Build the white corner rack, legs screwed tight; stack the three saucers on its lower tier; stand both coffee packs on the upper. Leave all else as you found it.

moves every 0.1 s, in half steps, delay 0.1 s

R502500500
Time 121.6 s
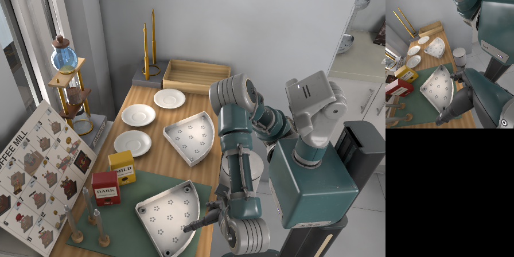C544 R512695368430567524555529578096t515488623i521606624m504606625r487607622l472604602e530623406

Rm500498500
Ri498500500m500481499r500489501l500498501
Ri496500500m500456485r500458494l502476507
Ri495500500m502444462r502436467l506446496
Ri496500500m502457456r503447447l507438468
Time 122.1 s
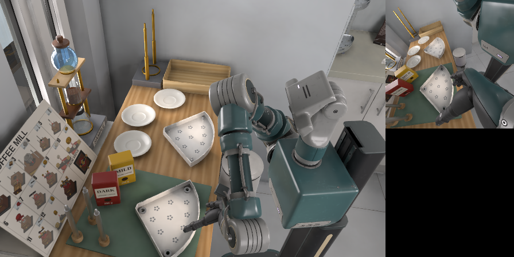C544 R512695368430567524555529578087t515488623i518605624m504575619r487580621l473591608e530623406

Rm502480467r502475452l504460454
hold
Rm500498493l501500485
Rm500500495r500500498l501500497
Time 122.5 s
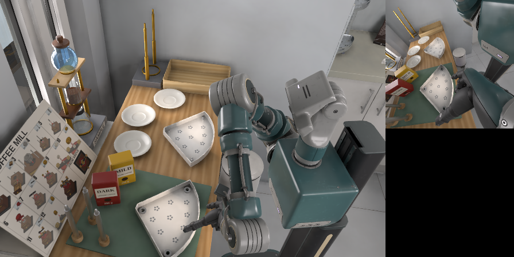C544 R512695368430567524555529578072t515488623i515605624m506543578r490540568l478539564e530623406

R502496500r500500499l501500498
R502490500e500492500
R502482500l500500498e500482500
R502472500l500500498e498472500
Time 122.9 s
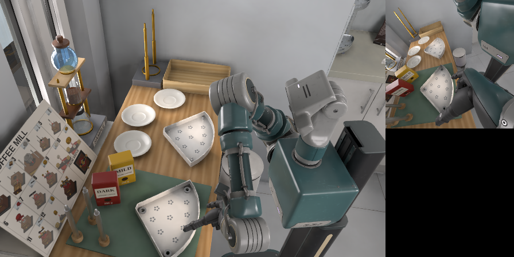C544 R512694368430567524555529578072t515488623i515605624m506544574r490540567l479539562e530622406

R502464500e498464500
R502456500e498458500
R502450500e500454502
R504444501e501452502
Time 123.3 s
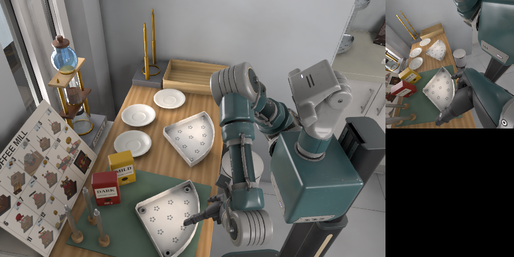C544 R512686368430567524555529578072t515488623i515605624m506544574r490540567l478539560e530615406

R504446501e501454502
R502452500e500456500
R502456500e498458500
R502456499e498456500
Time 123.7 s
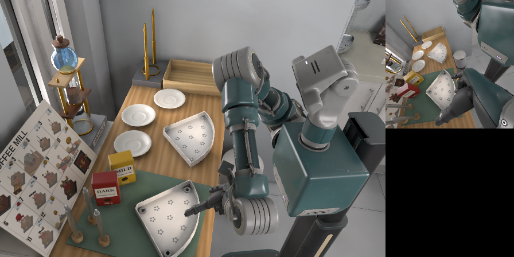C544 R512676368430567524555529578072t515488623i515605624m506544574r490540567l478539560e530606407

R502454499e498456500
R502456500e500456498
R502458500e500458500
R502460500e498458500
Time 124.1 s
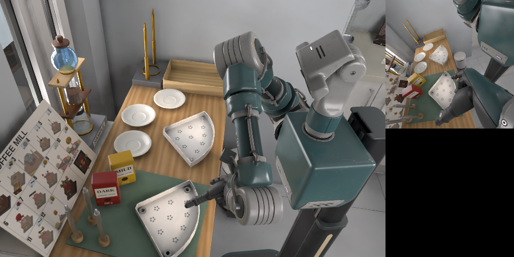C544 R512667368430567524555529578072t515488623i515605624m506544574r490540567l478539560e530597407

R502456500e498456500
R502452500e500454500
R504454501e500456500
R504458501e498458500
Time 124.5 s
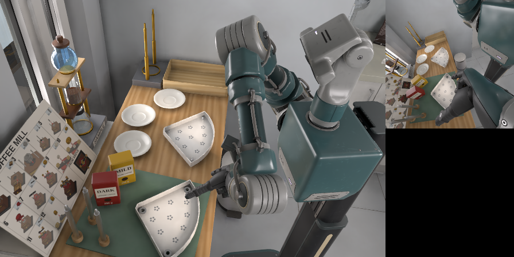C544 R512658368430567524555529578072t515488623i515605624m506544574r490540567l478539560e530588407

R502456500e498456500
R502452500e500454500
R502454500e500456500
R504456501e500458500
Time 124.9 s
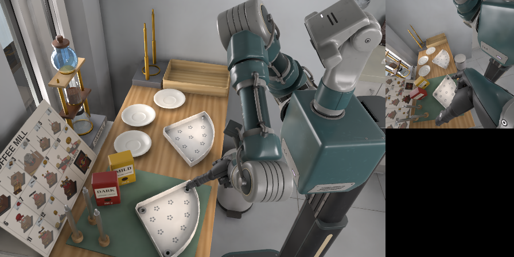C544 R512647368430567524555529578072t515488623i515605624m506544574r490540567l478539560e530577407

R502460500e498460500
R502460500e498458500
R502456500e498456500
R502454500e500454500
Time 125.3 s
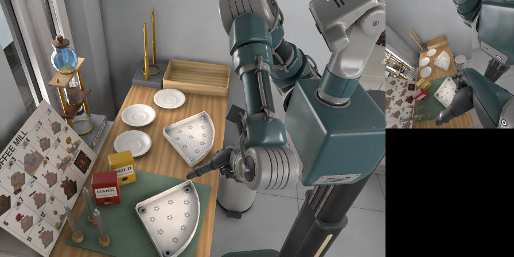C544 R512639368430567524555529578072t515488623i515605624m506544574r490540567l478539560e530568407

R504452499e500456500
R504456501e500458500
R502458500e498458500
R502460500e499458498
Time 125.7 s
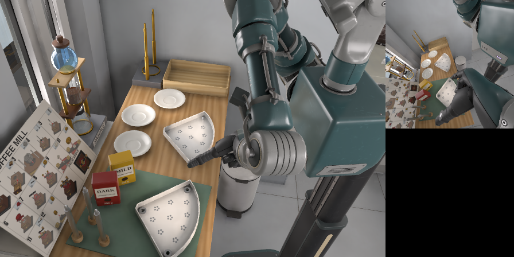C544 R512631368430567524555529578072t515488623i515605624m506544574r490540567l478539560e530561407

R502464500e497458497
R504472501e497464495
R502480500e499476498
hold
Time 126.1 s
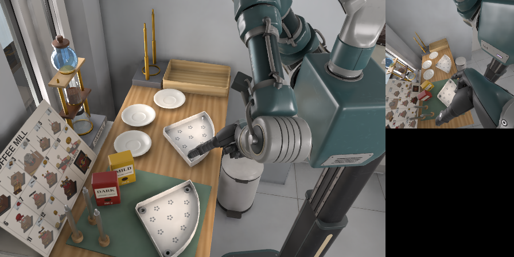C544 R512624368430567524555529578072t515488623i515605624m506544574r490540567l478539560e530553406

hold
R504496501
hold
hold
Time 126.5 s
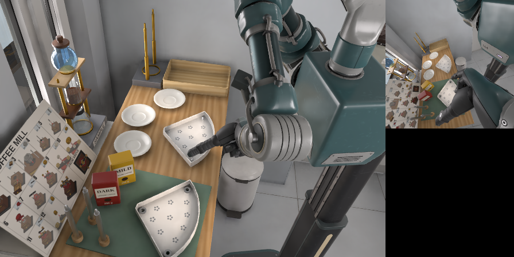C544 R512624368430567524555529578072t515488623i515605624m506544574r490540567l478539560e530552406

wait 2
R501500496498500501500
R500502492494502500500e489506503
R500504484487502501500e478514507
R500506477481504501500e468522511
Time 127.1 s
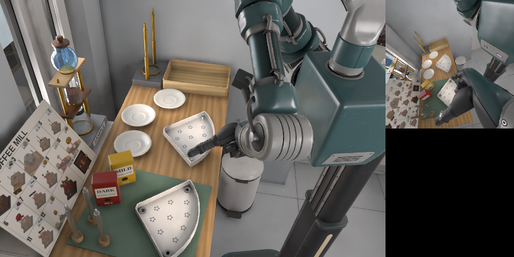C544 R512624367430568523556532577072t515488623i515605624m506544574r490540567l478539560e528553407

R497506470474506504500e461528515
R495506464467510502500e452536517
R492504457460516502500e447544522
R487504453456522501500e442554524
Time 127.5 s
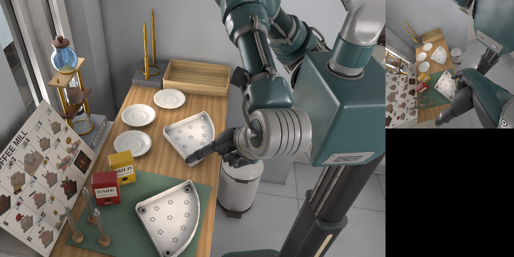C544 R511626360430570513559546566072t515488623i515605624m506544574r490540567l478539560e519559410

R483502452451528498500e437564527
R475498452448536495500e436574533
R468496457444544492500e437584536
R456498462443554488500e440592540
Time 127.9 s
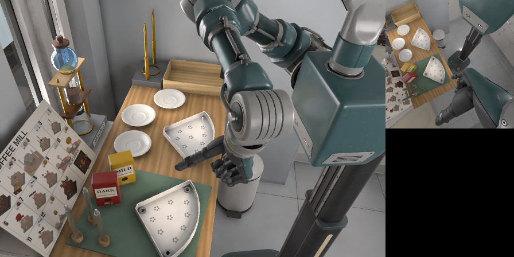C544 R507626351433574505569561538072t515488623i515605624m506544574r490540567l478539560e510569414

R444498469444562484500e444602543
R431502478445570480500e450612543
R420510490449578475500e459616549
R408520503454584472500e469622550
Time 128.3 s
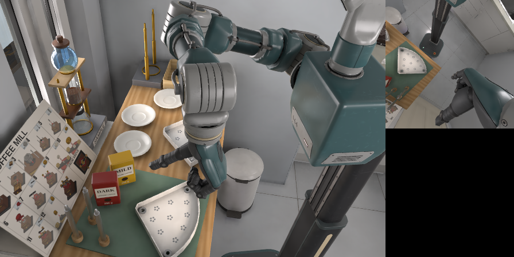C544 R497626344442582501580557482072t515488623i515605624m506544574r490540567l478539560e499589422

R401530516459588467500e479622550
R395544531464590464500
R392558545469590461500e500622549
R394572558473590460500e510630544
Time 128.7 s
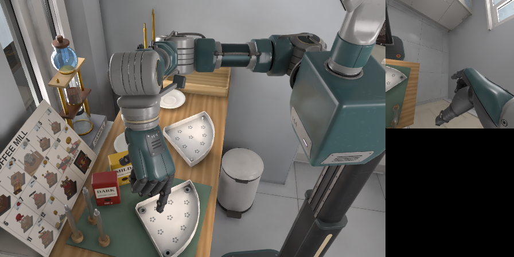C544 R478633346465594504560526424072t515488623i515605624m506544574r490540567l478539560e494612433

R400588567479588460500e518622542
R408594578485584461500e526604546
R421600583489578462500e530594543
R433602584490572465500e533584539
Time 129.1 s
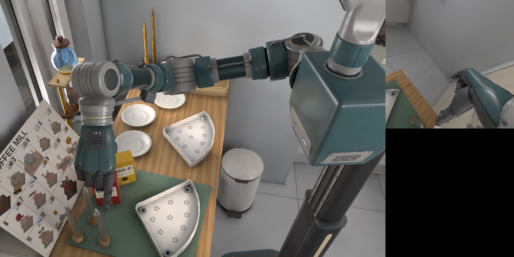C544 R457650360495600502507502400072t515488623i515605624m506544574r490540567l478539560e497637442

R446598581494566467500e534570536
R457592578497558472500e533560531
R470582571498550475500e530550528
R478570561499540479500e525540523
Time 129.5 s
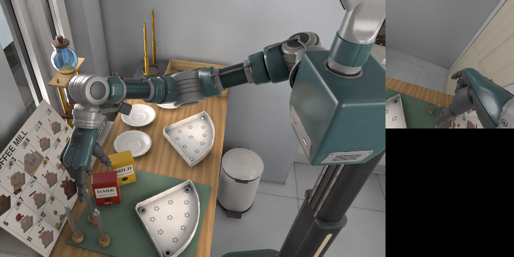C544 R446670377518598493461501408072t515488623i515605624m506544574r490540567l478539560e504652450

R486554548500532485500e521530516
R494538533502522490500
R497520518501512494500
hold
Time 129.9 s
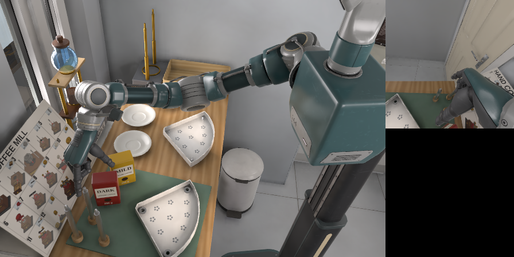C544 R443681387528595487441506420072t515488623i515605624m506544574r490540567l478539560e509659454

R502500499
hold
hold
R502498499
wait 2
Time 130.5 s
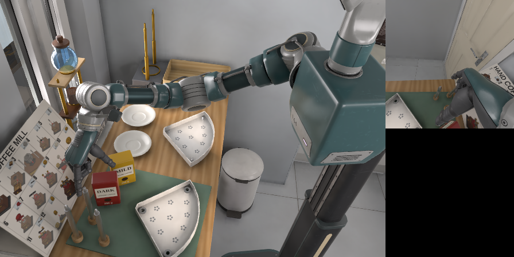C544 R442682388528595487439507421072t515488623i515605624m506544574r490540567l478539560e509659454

R505498497
hold
R505498497
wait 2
R489504503501514504500t500503501i500492502
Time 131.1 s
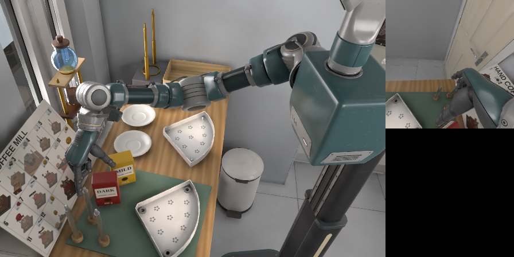C544 R443682388528595487439507421072t515488623i515605624m506544574r490540567l478539560e509659454

R475512510500528506500t500509502i500486502
R462524519500538508500t500511501i500484501
R457532524500544508500t500511501i500488500
R457544530500546508500t500510500i500490500
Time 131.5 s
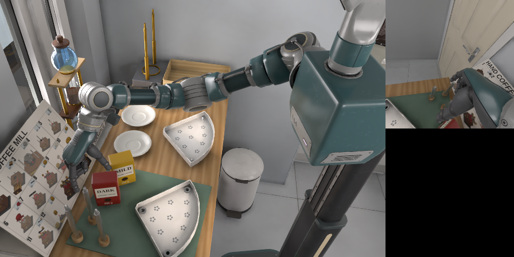C544 R438685390523596483427505431057t515495625i515592626m506544574r490540567l478539560e510661456

R463552530498540508500t500510500i500488500
R476556523499528506500t500510500
R488552514499516504500t500510500i500496500
R497534503501508502500t500509500i500498500
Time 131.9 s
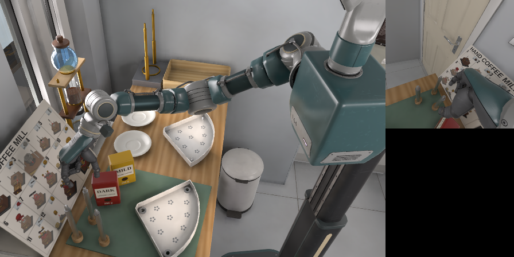C544 R429695395513596477412501453039t515507625i515578626m506544574r490540567l478539560e514666457

R502512500t500502499i500494499r500500499l501500499
Rt501514498i502481496m500500498r500500497l501500497
Rt500501500i499500500m501500500r501500500l501500500
Rt500508500i500497500r501500500l500500499
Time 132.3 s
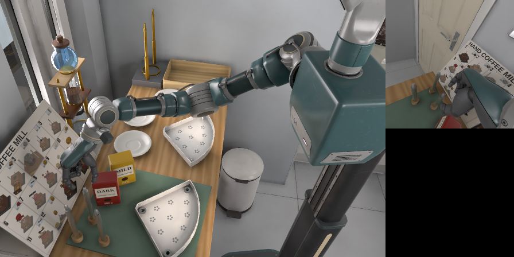C544 R429699396511597477410500456026t515516624i516571625m506543574r490540565l479539559e516667457

R501508496t499500501i498503502m500500501r500500501l500500501
R502522492t499504500i499497500
R503534488t500504500i500497500
R503538488t500506500i500495500
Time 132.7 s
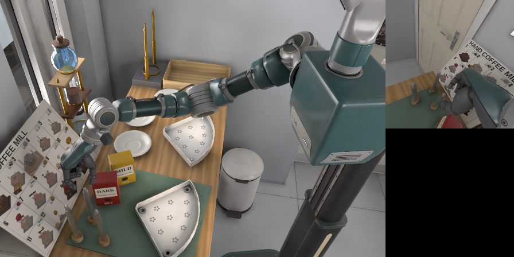C544 R428701396511597477410500456020t515521625i515569625m506543574r490540566l479539559e516668457

R504534493t500505500
R503528497t500505500i500496500
R502518500t500505500i500495500
R502510499t500505500i500495500
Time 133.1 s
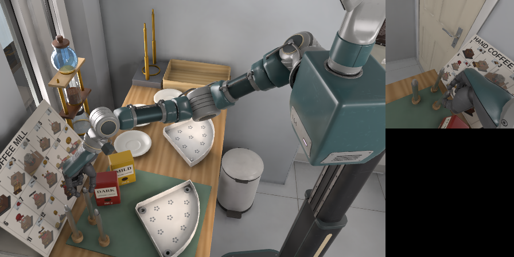C544 R429708395511597477410500456012t515527624i515565625m506543574r490540566l479539559e517670455

Rt500504500i501495500
Rt500505500i501495500
Rt500501500i500498500
Rt500506498i500494498
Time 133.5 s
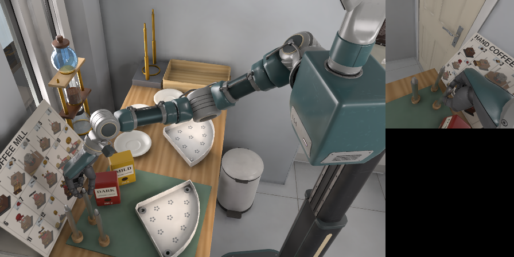C544 R428709395511597477410500456005t515532625i516560626m506543574r490540566l479539559e517670455

Rt501512496i502488496m500500497r500500497l500500498
Rt502516494i503485494l501500497
Rm500500497r500500497
R502498499t501516495i502484494m500500497r500500497l501501497
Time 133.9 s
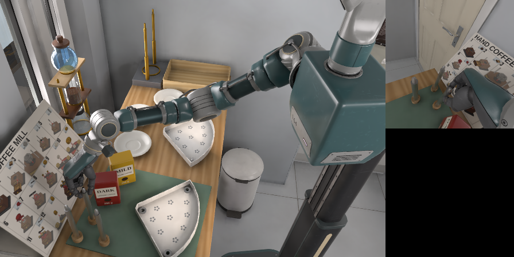C544 R428710395511597477410500456003t515533624i516559625m506544572r490540564l479539558e517670455

Rm500500497r500500497
Rt502516495m500500497l500500498
R502490499m500500497r500500497l500500498
R502480499
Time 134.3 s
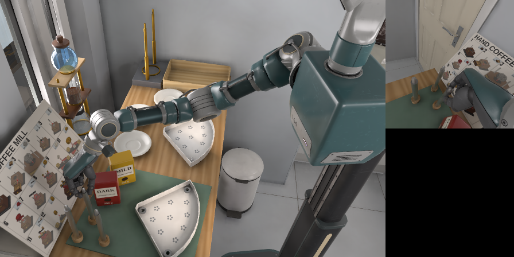C544 R428709395511597477410500456003t515533624i516558625m506544568r490540560l479540554e517670455

R502464499m500500497r500501497l500501498
R504454499
R516448504498498500500m500500497l500501498
R529450509497496497500
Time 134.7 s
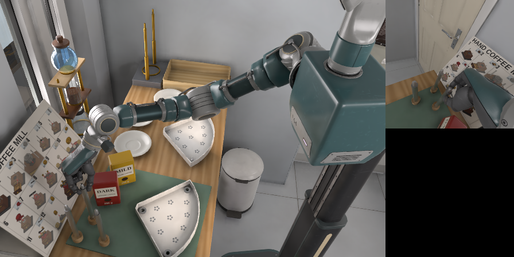C544 R429702395511597477410500456003t515533624i516558625m506544565r490541557l479541552e517669457

R546462520497494495500m500501498r499501499l500501499
R561478530497490495500
R580494543495488495500
R593500555495486495500r500502499
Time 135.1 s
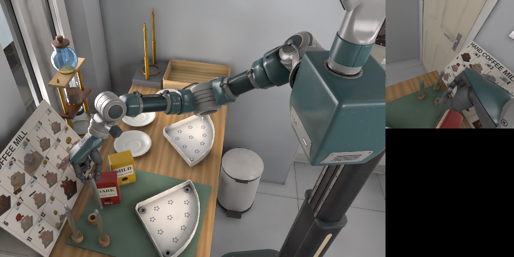C544 R437696399514596476412501453003t515533624i516558625m506545563r490541556l478542551e520670463

R604502568499486496500
R609504575501486496500
R606504585500486498500
R600502592500486500500
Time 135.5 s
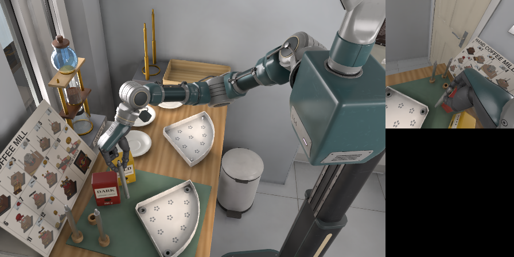C544 R456697412519595476417503445003t515533624i516558625m506545563r490543556l478542551e534673479

R592500600501488502500
R584500606501490502500
R574500614501494502500
R569500619501496504500
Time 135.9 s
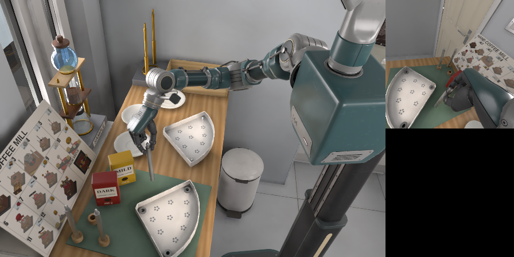C544 R475697432519596478421502438003t515533624i516558625m506545563r490543556l478542551e553669498

R564498620501496504500
R562498621503496503500
R560496621e589454533
R562494621e587476514
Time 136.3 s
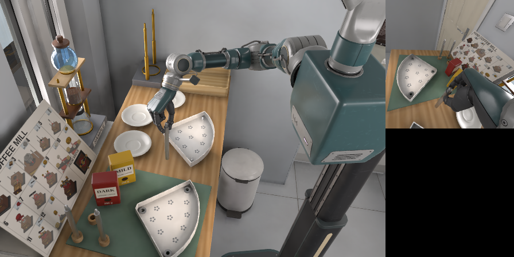C544 R489697460517596479423500436003t515533624i516558625m506545563r490543556l478542551e577654514

R564494622500502498500
R566492622
R568492621500502498500
R569492619502502499500
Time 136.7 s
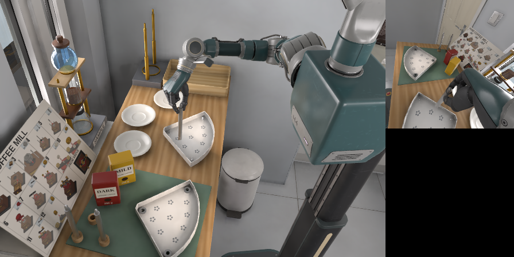C544 R499695481517596479423500437003t515533624i516558625m506545563r490543556l478542551e589653514

R570492615502502499500
R569490608502502499500
R563496594500504498500
R550506579e519494497
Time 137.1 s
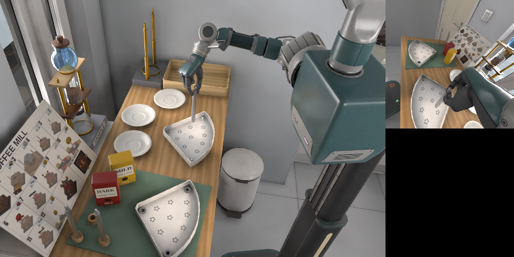C544 R514693507516597480422500438003t515533624i516558625m506545563r490543556l478542551e601653511

R532524553500502500500e506498500
R515532531
R506526510
Rt504516495i503485494
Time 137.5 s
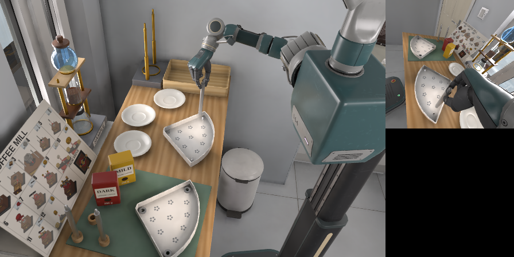C544 R519697517515597479421499439003t515533624i516558625m506545563r490543556l478542551e603653510

hold
hold
R500500498
R507502506
